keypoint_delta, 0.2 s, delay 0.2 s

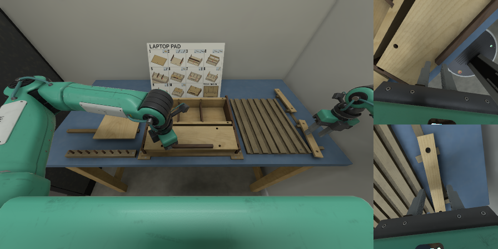R 581 469 319, -1 100 0, 98 1 -20, 46. L -76 430 242, 0 100 6, 52 5 -86, 23. Base. Head 0 52. Camera 505, 0 79 62, 100 0 0

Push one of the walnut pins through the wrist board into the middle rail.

R500500500 L447503500509499505489501488 B500500500
